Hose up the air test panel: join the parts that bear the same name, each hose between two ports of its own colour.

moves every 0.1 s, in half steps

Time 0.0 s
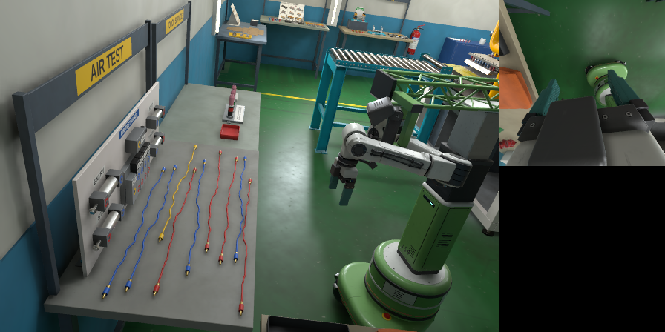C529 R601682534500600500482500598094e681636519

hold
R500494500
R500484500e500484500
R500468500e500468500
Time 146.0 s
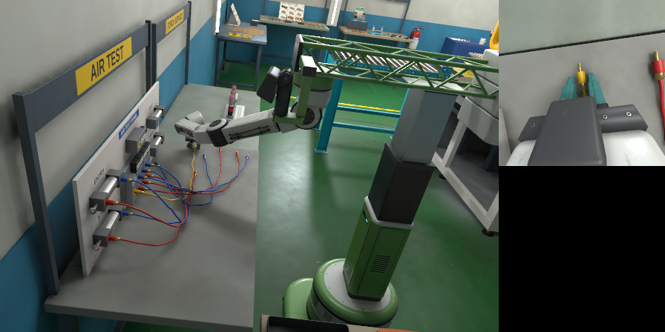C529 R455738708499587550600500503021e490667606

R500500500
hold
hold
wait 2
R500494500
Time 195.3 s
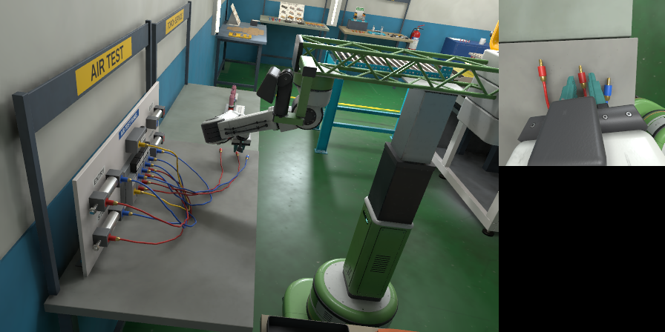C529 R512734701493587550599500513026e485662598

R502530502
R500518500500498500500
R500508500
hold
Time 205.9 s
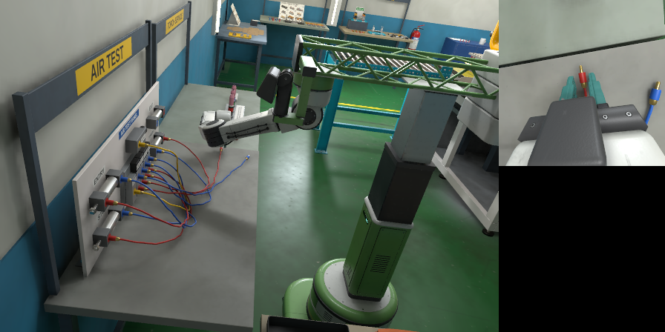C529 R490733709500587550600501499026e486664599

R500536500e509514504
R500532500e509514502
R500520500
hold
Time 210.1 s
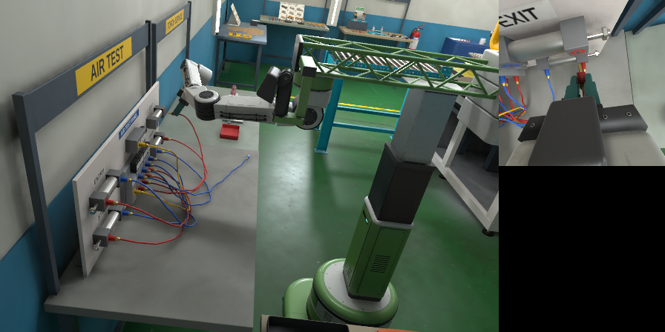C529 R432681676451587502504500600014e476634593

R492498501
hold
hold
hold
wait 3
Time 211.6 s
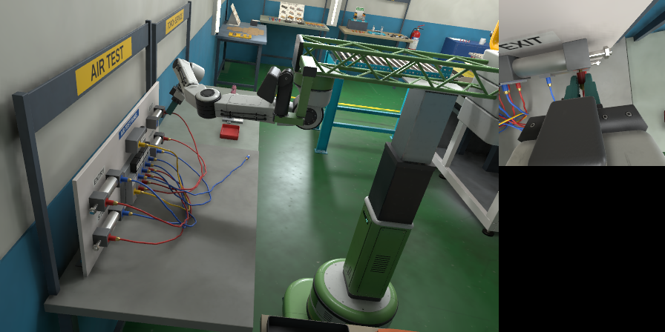C529 R424680677453588501503500600014e476633597

R465500500e500492510
R465500500e499490506
R471498499501500508500
hold
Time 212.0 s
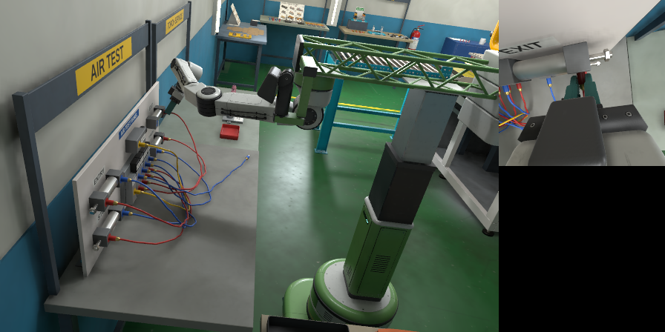C529 R423680677454589501503501600014e477632598

R482498499
R494498499
R498498498
R502498500
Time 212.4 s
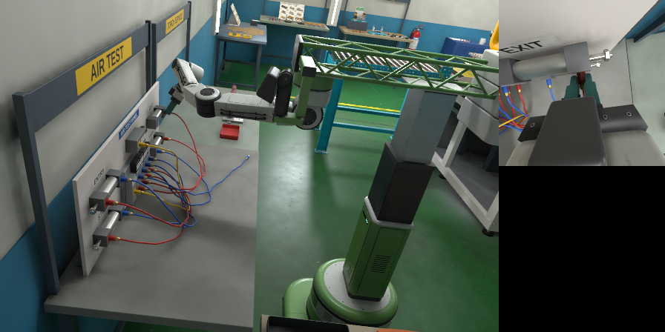C529 R423680677451587502503500600014e476632597

hold
hold
R502500498500498502512
hold
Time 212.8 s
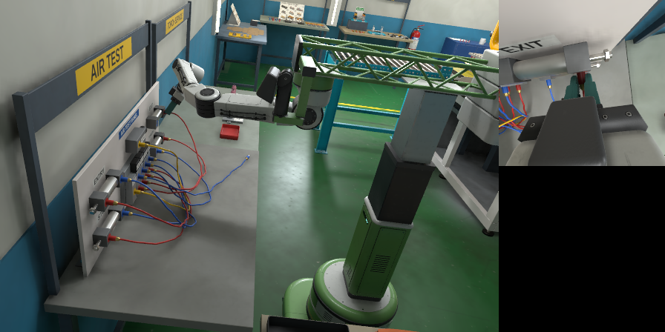C529 R423680677450587502503500600014e476632596

hold
hold
hold
R502498500
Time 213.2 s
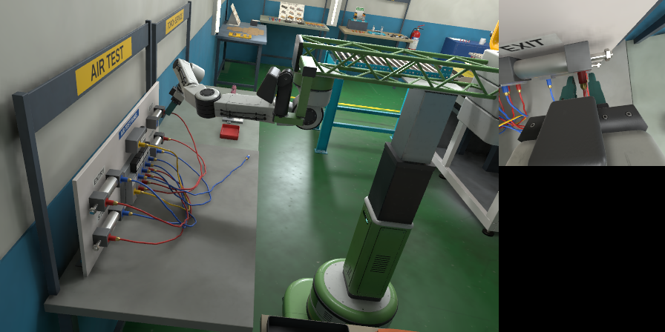C529 R423680677450587502503500600026e476632596

hold
R504494501
R508486500
R518474501500504500500
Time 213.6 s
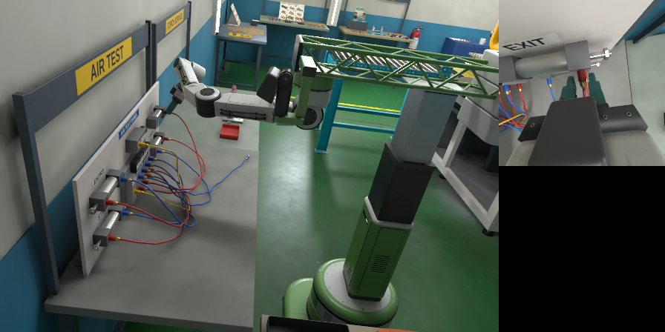C529 R424679677450587502503500600026e476632596

R531466500500510500500
R543468504498520500500
R550474507498530500500
R559490511500536500500e496500466
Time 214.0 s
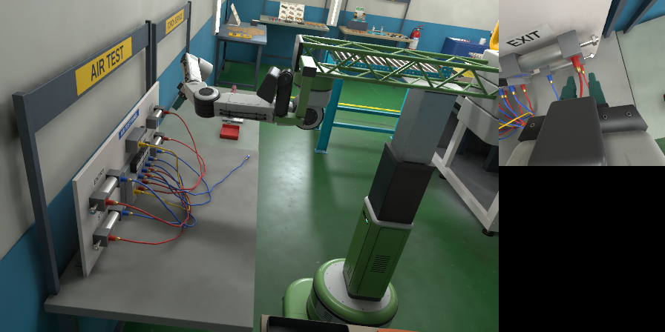C529 R434673678451586509519500598026e475630592

R565504512500538500500e496504470
R576520514500538498500
R584532515500538498500
R588540516500538500500
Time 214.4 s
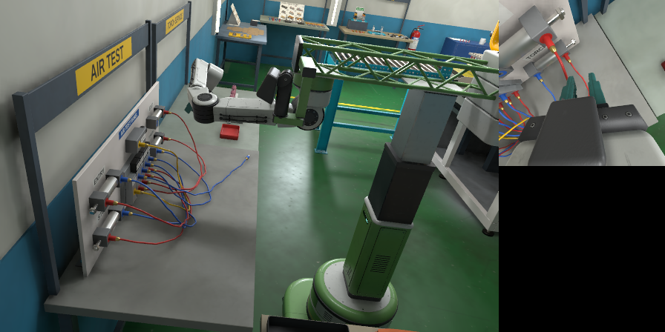C529 R450678681455587522546500589026e475634586

R588544516500538500500e503528485
R587544516500538500500
R587544516500540500500
R585544517500540500500
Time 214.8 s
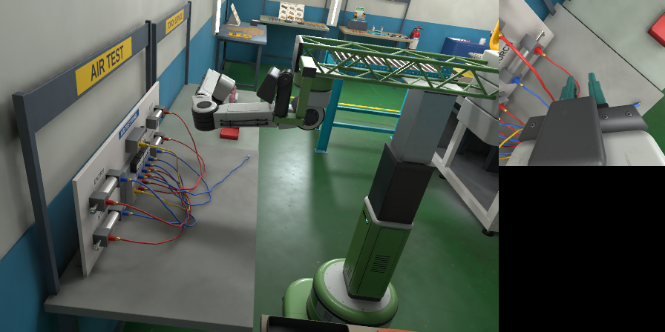C529 R468687684463586534569501573026e476640583

R584544515500538498500e507530497
R584544515500538498500e506524501
R584542515500538500500e507524503
R582544515500538500500e507526505
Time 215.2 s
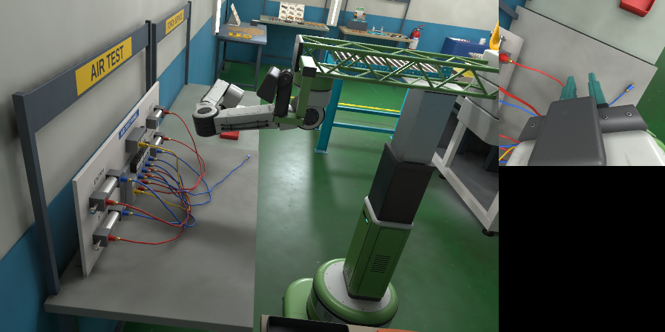C529 R486696687474587543586501551026e477646583

R580542515500538500500e508524509
R578544514500540500500e508524511
R580544513500540500500
R578544512500538500500
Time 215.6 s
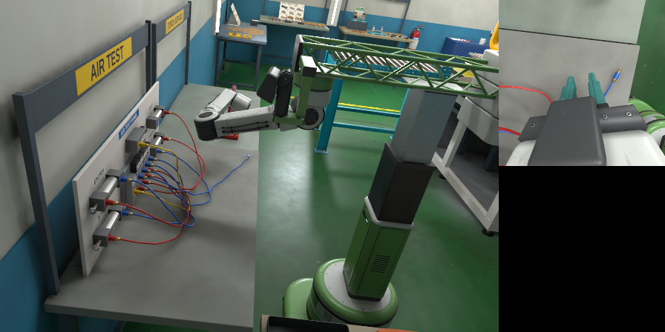C529 R502706690487587548597501525026e479651585

R576544512500538498500
R574544513500538498500e508518521
R569544511500538500500
R561544511500538500500
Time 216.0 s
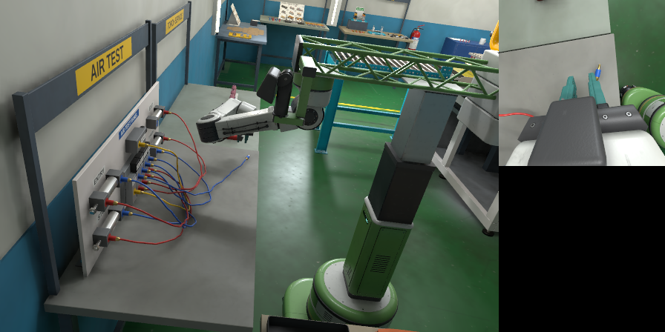C529 R517715693500587550600501497026e481656589

R553546510500538500500
R540546507500536500500
R529546505500534500500
R515544503500528500500
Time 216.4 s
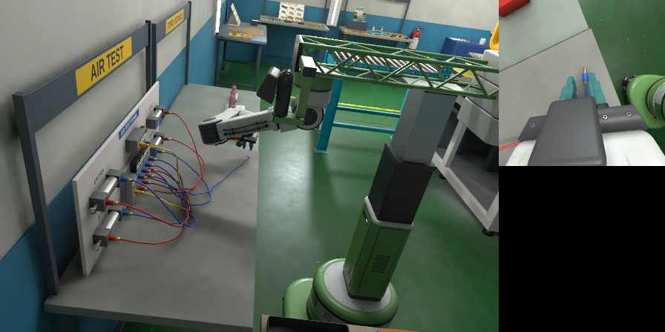C529 R525725694513587548596501472026e483659592

R506540501500520500500e505508507
R500528500500512500500
R498516500
R498508500
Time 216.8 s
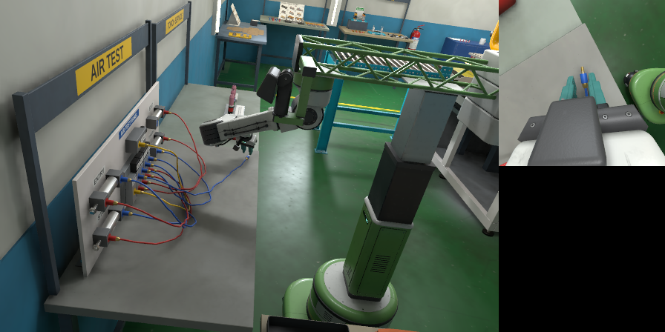C529 R525730695517587547594501465026e483661593

hold
hold
hold
R500508498
R502518498
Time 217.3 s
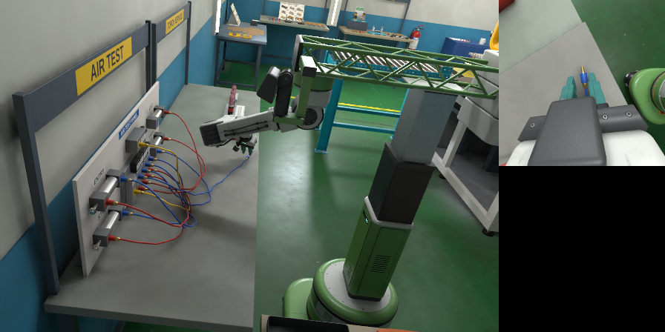C529 R525732694517587547594501465026e484661593

R502530498500500498500
R502534498
R502528498
R502518498
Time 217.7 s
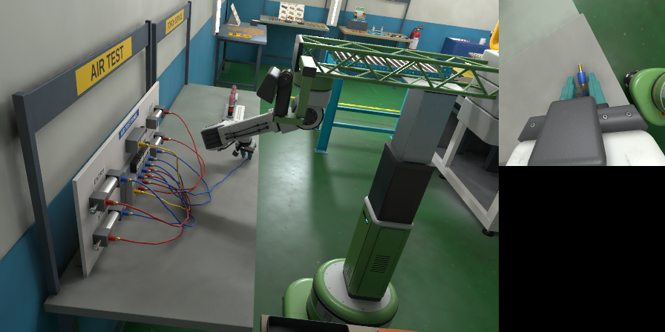C529 R525738694518587547594500465026e485665592

R500508500
hold
hold
R500500500500502500474
hold
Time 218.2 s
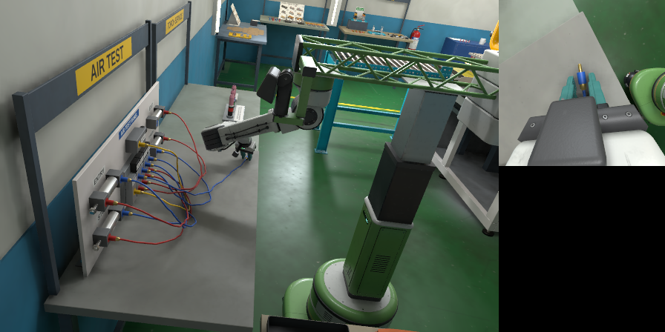C529 R525738694518587547593500465026e486666592

hold
hold
hold
hold
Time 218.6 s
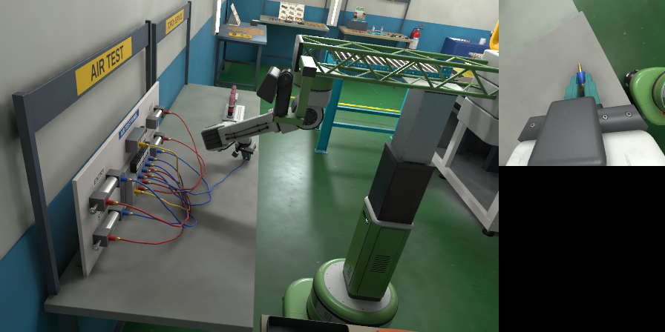C529 R525739694518587547593500464014e486666592

hold
hold
R502492500
R502482500500498500500
R502462498500492500500e489480496
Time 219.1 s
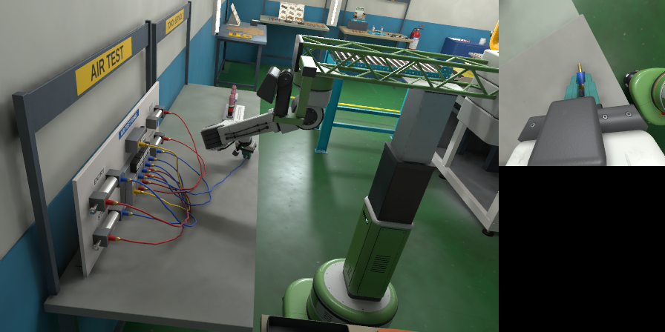C529 R525736694517587547594500465013e485665592

R499446494500484500500e486474492
R490440488500474500500
R478442482500466500500
R465448474500462500500
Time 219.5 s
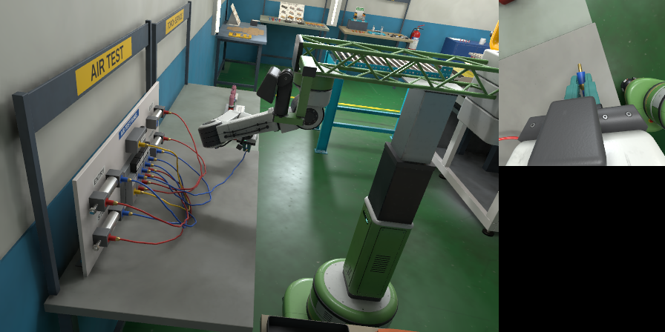C529 R522724691508587550599500485013e483661589

R453450468500460500500
R442454464500460498500e490482455
R436456461498460500500e492484457
R431456460498460500500e491482453
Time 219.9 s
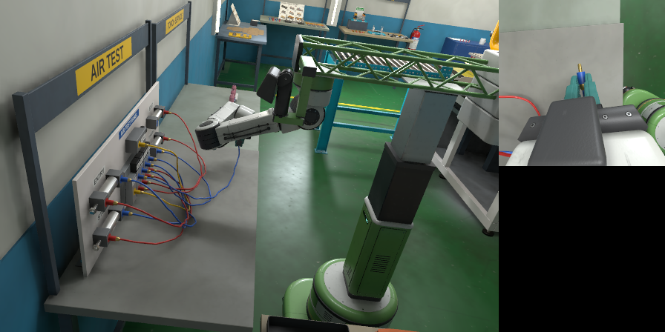C529 R510714683493587549599500514013e481658579

R431456458500460500500e495484454
R427458457500460500500e495482454
R425460457500460500500e496480458
R425462457500460500500
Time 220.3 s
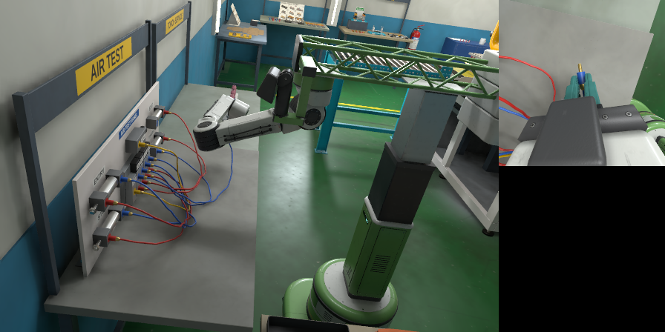C529 R494706674480587546591499542014e480654570

R425460457500460500500
R424462455498460500500
R422464456498460500500
R420466456500460500500e499478472
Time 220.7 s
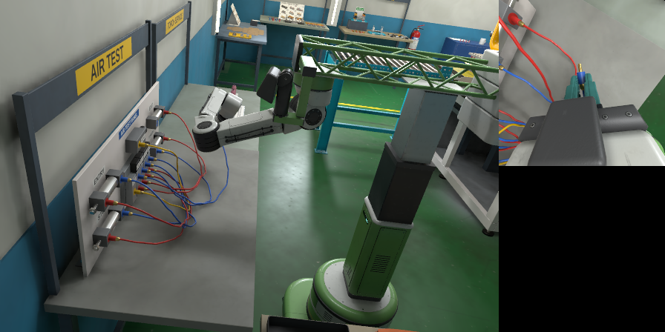C529 R478698665468587537575499566014e480651563

R419466456500462500500e497474474
R416466455500462500500
R416468455500460502500
R416470455498460500500
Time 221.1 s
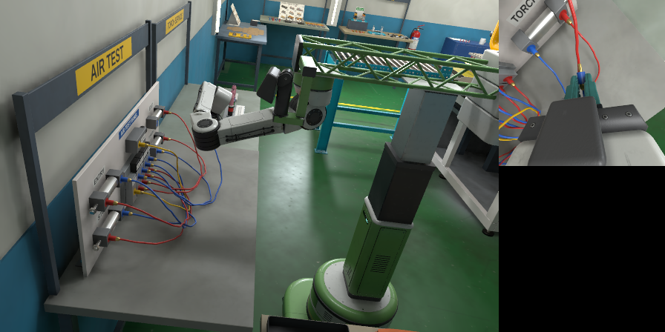C529 R461691655458587527553499585014e480647557

R416472455498460500500e497478493
R419472458500460500500e495476495
R423472460500460502500e494476501
R433474466500460500500
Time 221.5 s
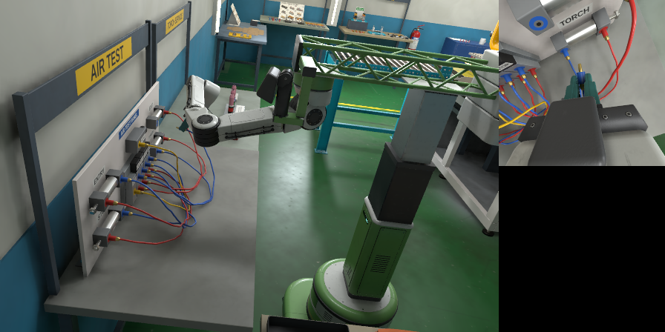C529 R444686647452587513527500596014e479643556

R440474471498462500500
R447476479500466500500
R452476485500474502500
R462484493500484502500
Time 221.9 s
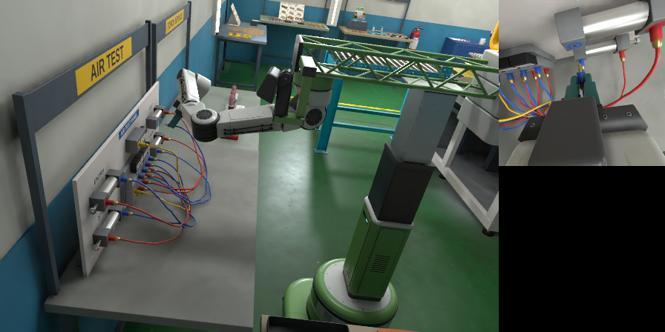C529 R433681643450587503505500600014e478640560

R473492497
R484498499
R492498500
hold
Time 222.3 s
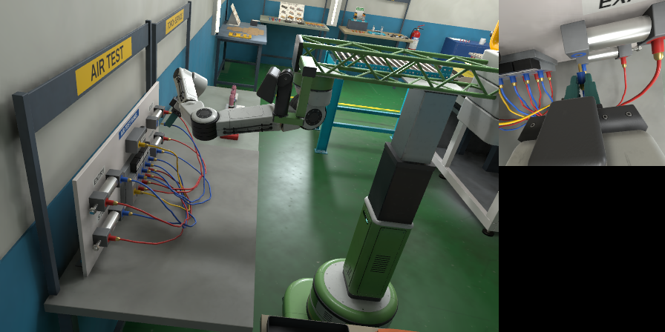C529 R430681642450587502503500600014e477639561

hold
R500500500
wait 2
R490498502
R478498504500500498500
R474498503e496490511
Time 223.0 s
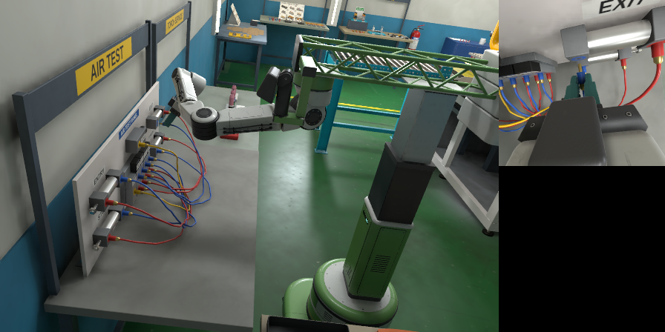C529 R427681643451587502503500600014e477639562

R478498502
R480500500
R476500501
R470500502
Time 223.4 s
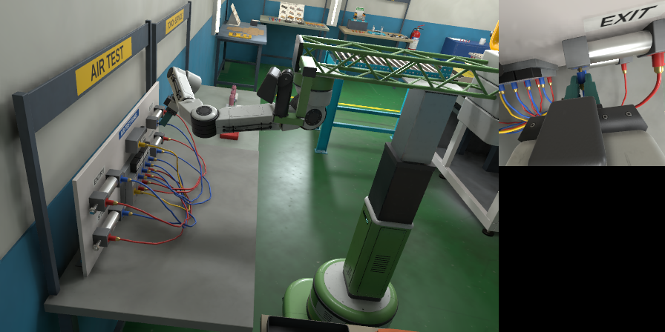C529 R423680643451587502503500600013e477637563

R468500502
R465500500
R465500500501500508500
R472500501
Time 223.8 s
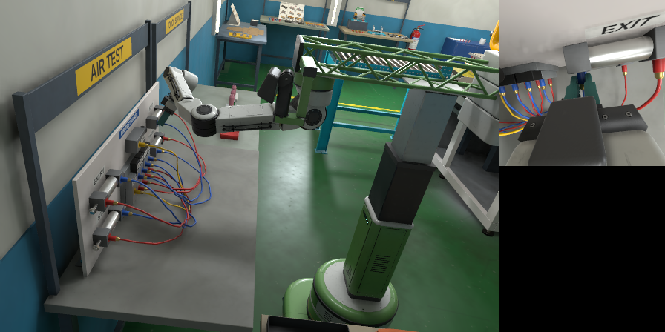C529 R422680643454589501503501600014e477637565

hold
R482500501
R494500499
R498500500
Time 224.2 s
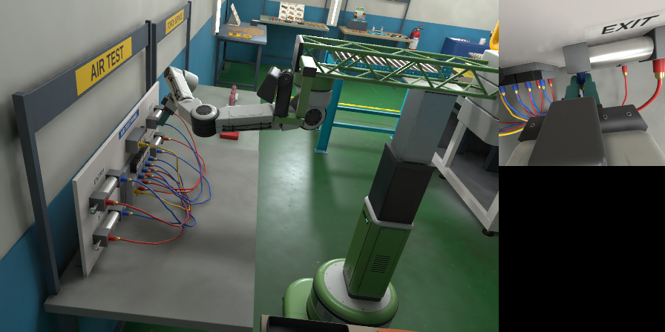C529 R422680643452588501503501600013e477638564

R502500500
hold
hold
hold
hold
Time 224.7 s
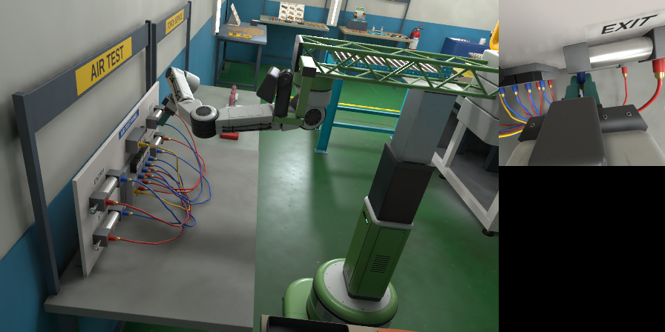C529 R422681643450587502503500600013e477638564

R502500500
R504500499
hold
hold
R504500499500500498513
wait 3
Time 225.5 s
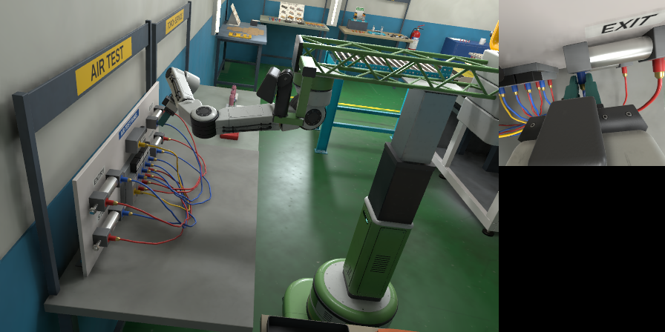C529 R422681643450587502503500600021e477638563

hold
hold
R502496502
R504492501
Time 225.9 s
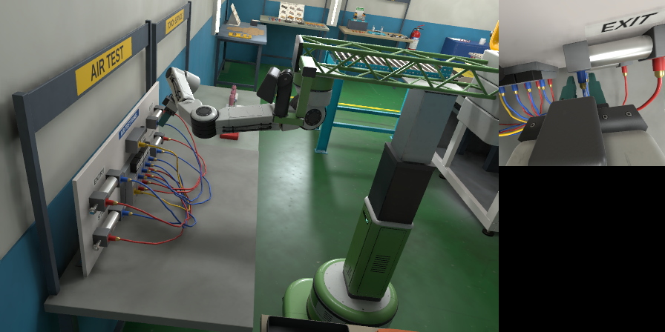C529 R422680643451587502503500600026e477638563

R512484500e499484494
R524472499
R544466498
R571470499
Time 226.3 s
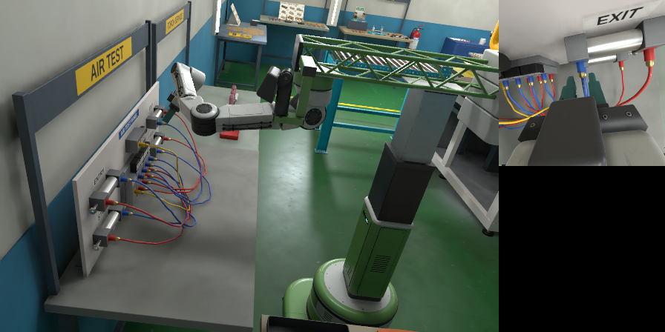C529 R429675643451587502503500600026e477635562

R591482497500500500523
R601494497e503502485
R599502498e501496494
R595508498e498476498
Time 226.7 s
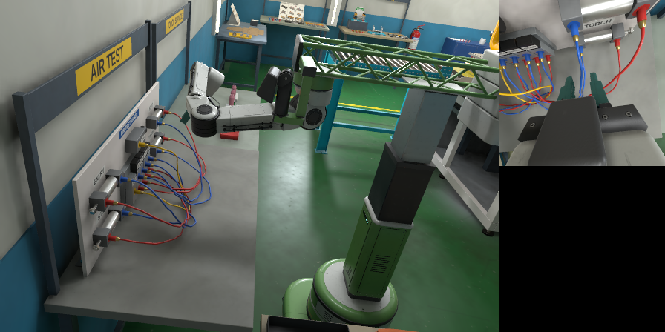C529 R450674642450587502504500600036e477635559

R583514499e496470503
R565516498e497468505
R542518498e498482502
R522514500e498490502
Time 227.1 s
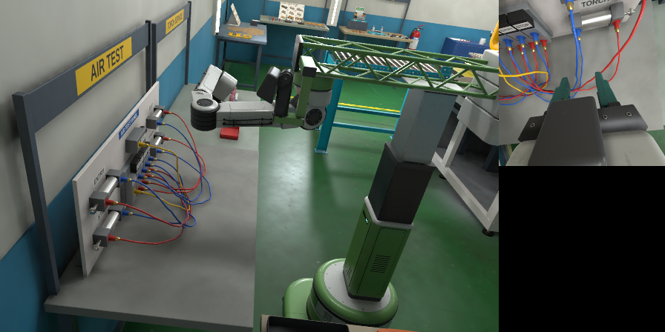C529 R461677642450587502503500600049e477629559

R510510500e500504502
Re500502502
hold
hold
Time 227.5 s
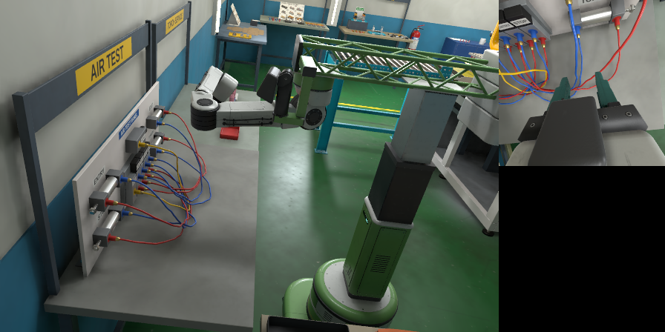C529 R462678642451587501503500600049e477629559

hold
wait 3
R498498500
hold
hold
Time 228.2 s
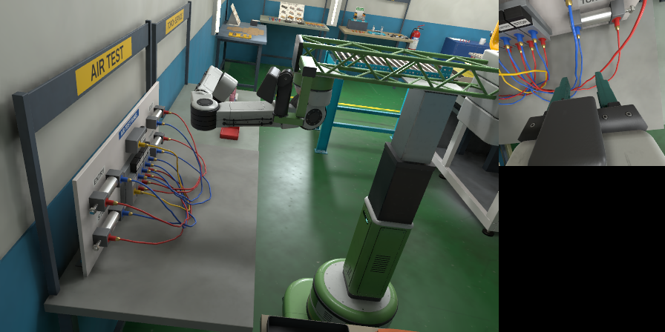C529 R462678642451587502503500600049e477629559

hold
hold
hold
hold
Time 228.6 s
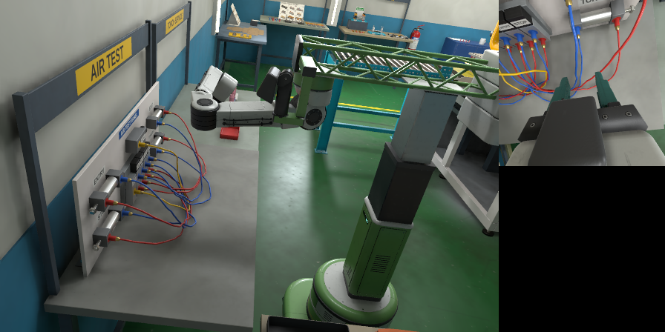C529 R462678642451587502503500600049e477629559

hold
hold
hold
hold
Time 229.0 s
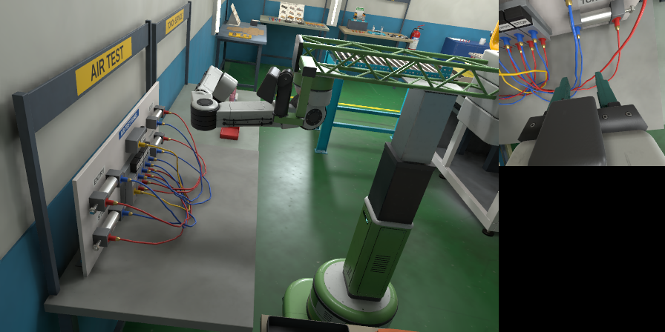C529 R462678642451587502503500600049e477629559

done
